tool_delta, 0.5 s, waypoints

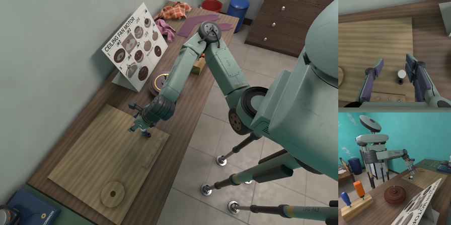R -161 699 315, -54 83 14, 43 13 89, 56. Base. Camera 1602, -1 88 47, 100 1 0

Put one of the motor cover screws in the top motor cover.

R362394490487455492500
